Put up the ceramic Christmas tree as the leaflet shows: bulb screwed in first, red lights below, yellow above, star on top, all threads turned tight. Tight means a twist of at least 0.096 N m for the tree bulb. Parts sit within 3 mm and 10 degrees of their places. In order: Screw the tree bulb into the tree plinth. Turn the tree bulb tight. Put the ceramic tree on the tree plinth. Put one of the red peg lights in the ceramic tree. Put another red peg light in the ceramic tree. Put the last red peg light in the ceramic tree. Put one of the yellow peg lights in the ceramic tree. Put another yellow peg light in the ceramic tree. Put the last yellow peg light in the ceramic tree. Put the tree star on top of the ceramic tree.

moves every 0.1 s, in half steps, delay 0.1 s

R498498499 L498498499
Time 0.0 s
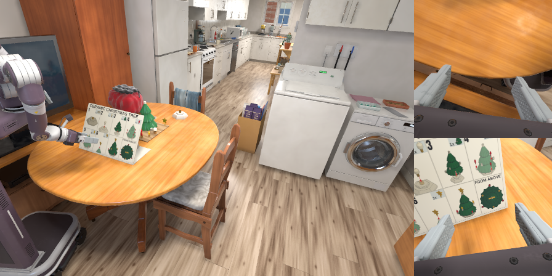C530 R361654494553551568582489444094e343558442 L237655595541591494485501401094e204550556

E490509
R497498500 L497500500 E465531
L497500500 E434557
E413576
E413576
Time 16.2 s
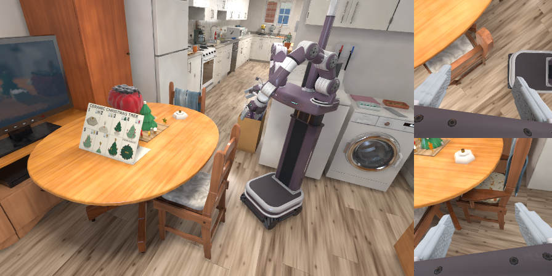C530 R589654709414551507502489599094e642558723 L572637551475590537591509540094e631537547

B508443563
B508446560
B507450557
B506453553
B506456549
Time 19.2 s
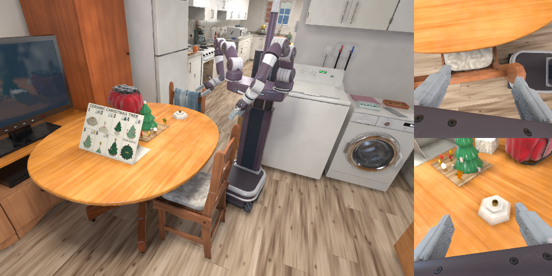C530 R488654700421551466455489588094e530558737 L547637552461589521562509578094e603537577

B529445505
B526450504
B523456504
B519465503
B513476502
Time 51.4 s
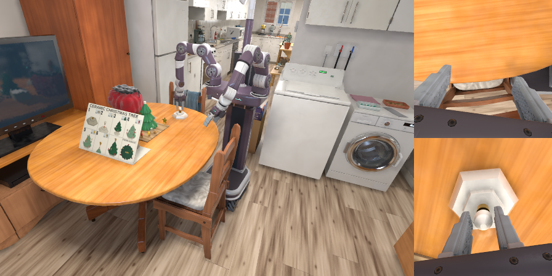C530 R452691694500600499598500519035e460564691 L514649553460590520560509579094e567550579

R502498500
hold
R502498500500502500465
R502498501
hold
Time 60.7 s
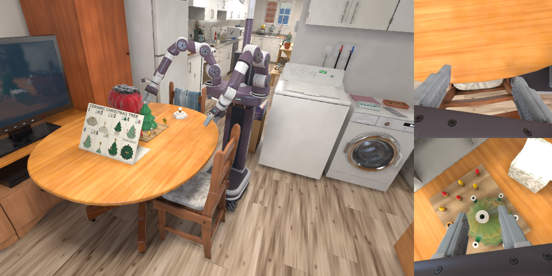C530 R393656634457582462434500575046e461554663 L514649553460590520560509579094e567550579

R502498501500500500460
R502498501500500500492
R502496501500500500492
R502486501500500500492
R502470501
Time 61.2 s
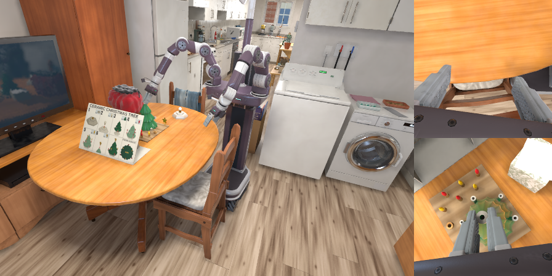C530 R393656634457582462434500575017e460554663 L514649553460590520560509579094e567550579

R502448500
R504432501
R502424501
R500424500
R500438500
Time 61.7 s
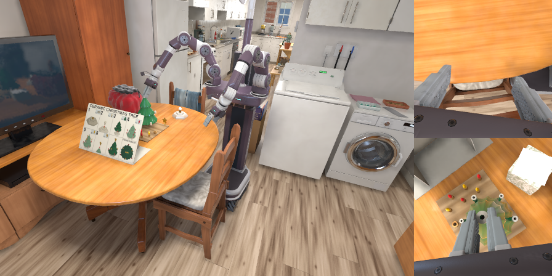C530 R393642634458583463434500575016e464545663 L514649553460590520560509579094e567550579

R500452500
R500468500
hold
R502492501499500502500
hold
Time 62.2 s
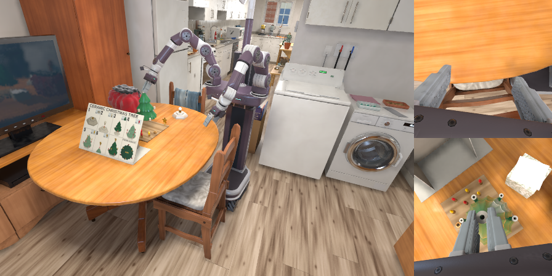C530 R393635634458582462434500575016e468539664 L513649553460590520560509579094e567550579

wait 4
R504492501
hold
hold
hold
R511490520
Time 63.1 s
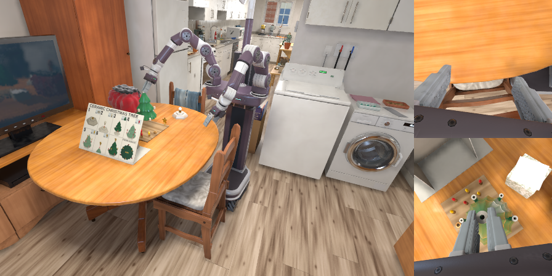C530 R393635634457582462434500575016e468539664 L513649553460590520560509579094e567550579

R519486543
R529486567
R534490580
R536492588
R536494590500498500500
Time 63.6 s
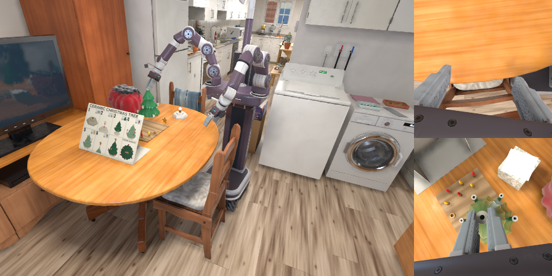C530 R397633647457582462434500575016e471537670 L514649553460590520560509579094e567550579

R538494588
R538494588
R539492587
R540492589
R539492587
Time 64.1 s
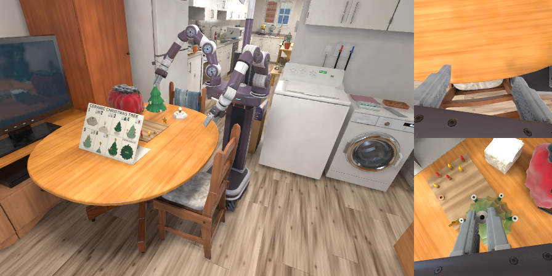C530 R407632672458582462433500575016e477534681 L513649553460590520560509579094e567550579

R540492589500500500500
R539494587
R538494588
R539494587
R539492587502498500500
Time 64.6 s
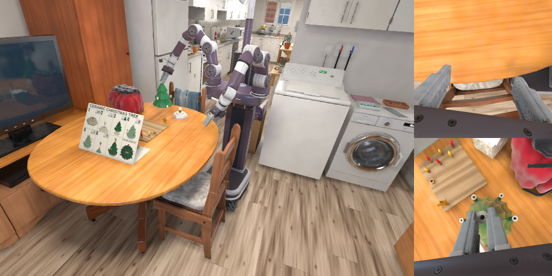C530 R416631695459583462433501574016e482534692 L513649553460590520560509579094e567550579

R536492580
R531494569
R525494552
R520494538
R511494520
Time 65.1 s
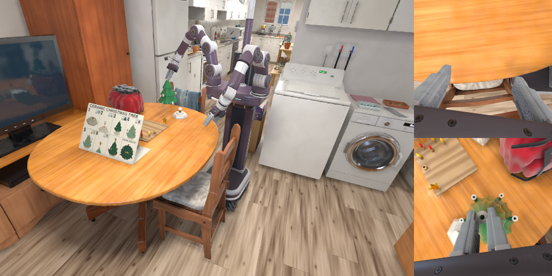C530 R423631713459583463433500574016e485535701 L514649553460590520560509579094e567550579

hold
hold
hold
hold
R521496487
R541496472
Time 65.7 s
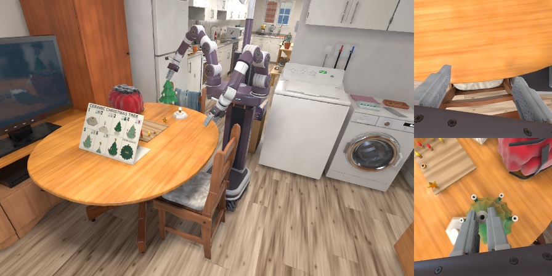C530 R424631715459583463433500574016e485535702 L513649553460590520560509579094e567550579

R558496459500498498500
R563496454
R564498452
R564498452
R566498451
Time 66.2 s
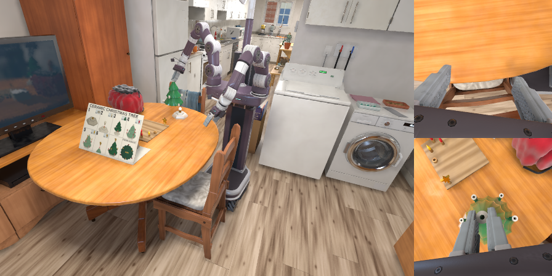C530 R439631704459584463432499574016e493530696 L514649553460590520560509579094e567550579

R563502452
R550516461
R539534472
R521546487498498499500
R509550496
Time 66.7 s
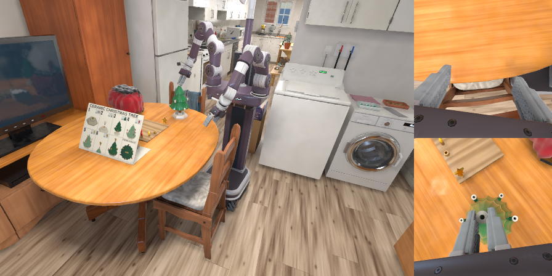C530 R451637694459584463432499573016e500529691 L514649553460590520560509579094e567550579

R504546501
R506532499
R506514499
hold
hold
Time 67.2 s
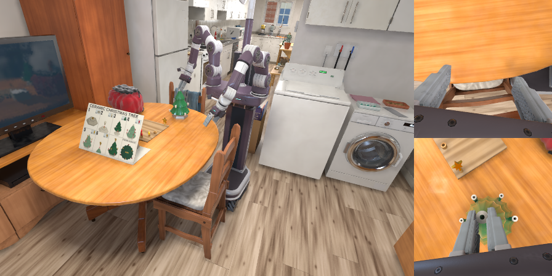C530 R451647694460584463432500573016e494535696 L514649553460590520560509579094e567550579

hold
R502496501
R502500501
R504504501
R504506501
R504506499
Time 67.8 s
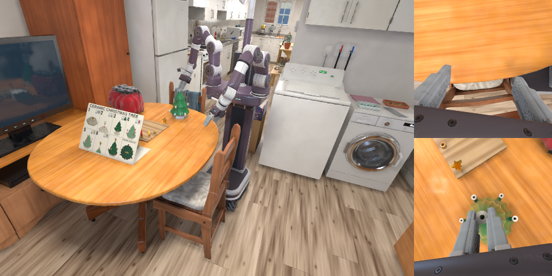C530 R451648694460584463432500573016e494536697 L513649553460590520560509579094e567550579

R504504499
R504502499
R504500501
R504500499
R502500500
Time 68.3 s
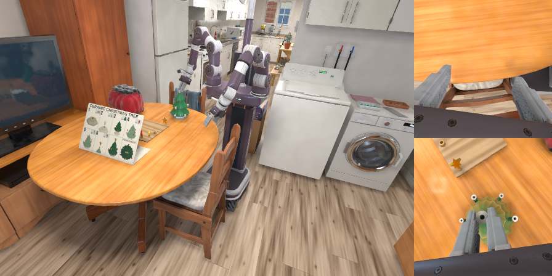C530 R451650694460584463432500573016e493537698 L514649553460590520560509579094e567550579

R502500500
hold
hold
hold
R502496500
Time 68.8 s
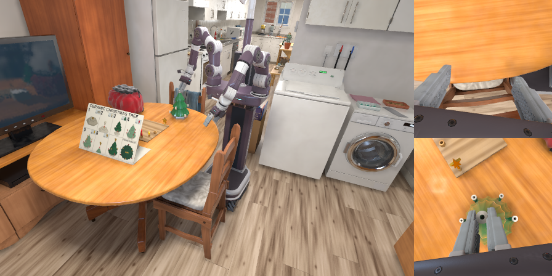C530 R452651694460584463432500573016e492538698 L514649553460590520560509579094e567550579

hold
hold
hold
R504494501
hold
hold
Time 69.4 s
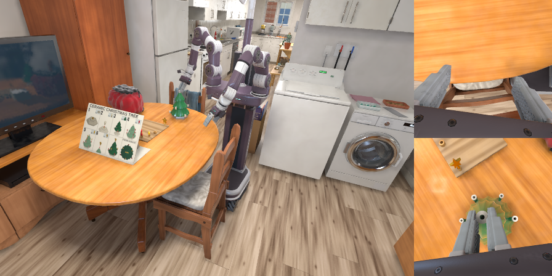C530 R452650694460584463432500573016e493538698 L513649553460590520560509579094e567550579

hold
hold
R502498500500500500520
hold
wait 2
R499492494502500500500
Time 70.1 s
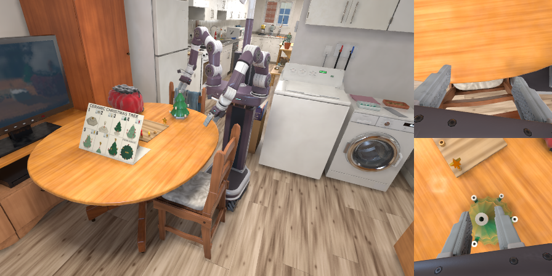C530 R451650694460584463432500573036e493538698 L514649553460590520560509579094e567550579

R491478488503498497500
R474480469507494494500
R452498444510492491500
R435518427510490489492
R430530422510490489500
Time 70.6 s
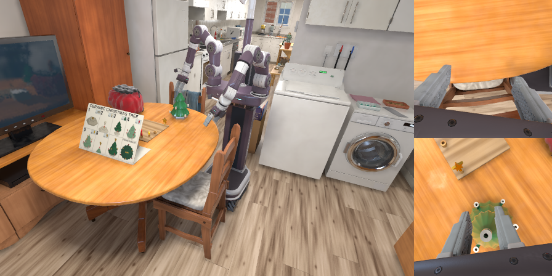C530 R445648687465587466429499571036e489535691 L514649553460590520560509579094e567550579

R430536422510492491500
R430536422511492493500
R433536419509490494500
R435536417507488494500
R438534414507488496500
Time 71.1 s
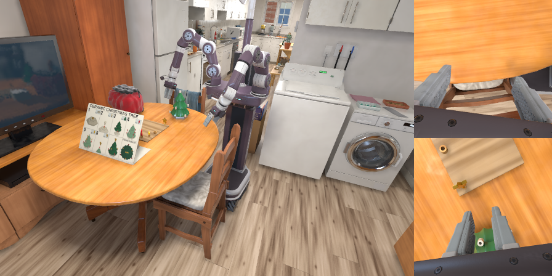C530 R426658665476593472423500564028e470542678 L513649553460590520560509579094e567550579

R442534411508486498500
R447536408506484499500
R451542407504484499500
R453544406502488500500
R451546407502492500500
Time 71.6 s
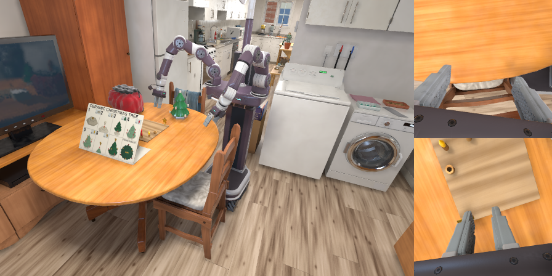C530 R411669641484596475416500554028e455553661 L514649553460590520560509579094e567550579

R449546409500494500500
R449548407500496500500
R454546412500498500500
R461546425500498500500
R470542443
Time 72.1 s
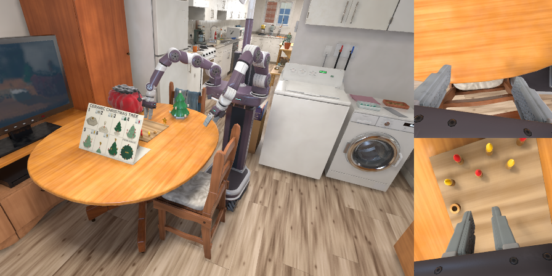C530 R398682617487596477413501549028e448572646 L513649553460590520560509579094e567550580

R480536462
R489524478
hold
R502500500
hold
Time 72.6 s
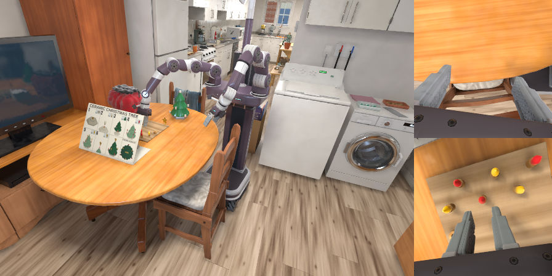C530 R393690607488596476413501549028e446585640 L513649553460590520560509579094e567550580

hold
hold
hold
R500498502
hold
hold
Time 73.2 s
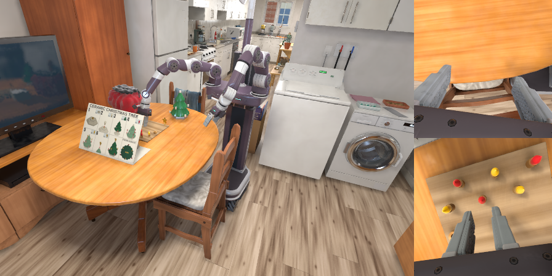C530 R393690607487596476413501549028e446585640 L514649553460590520560509579094e567550580

hold
R498510492
R494524485500498502500
R492532483
R492530485
R496524491
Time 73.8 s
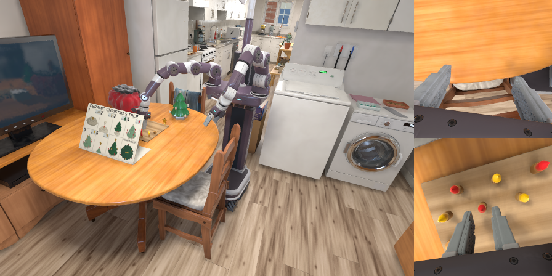C530 R391695604487596476412500548028e446591639 L513649553460590520560509579094e567550580

R499518496
R502510500
hold
hold
R502496500500500500471
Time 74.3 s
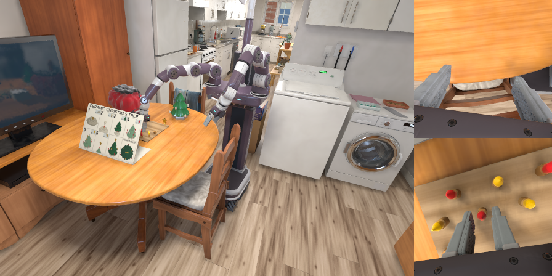C530 R391699603487596476412500548028e446597638 L514649553460590520560509579094e567550580

hold
hold
hold
R502494501
R502482501
R502468501
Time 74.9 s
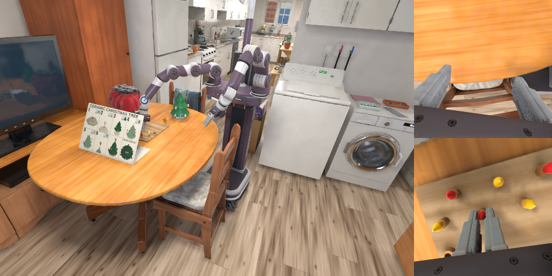C530 R391699603487596476412500548012e446597638 L514649553460590520560509579094e567550580

R502458501
R502456501
R504464501500500500500
R504474501
R504484499
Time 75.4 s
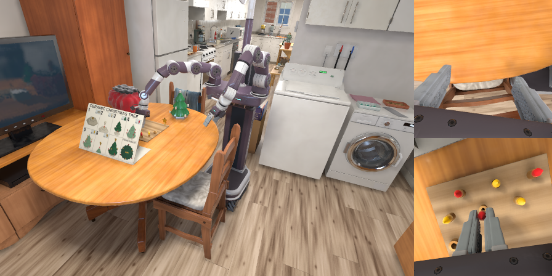C530 R391690603487596476412500548012e446589639 L514649553460590520560509579094e567550580

R502492500
hold
R502498501
R503496505
R510488524
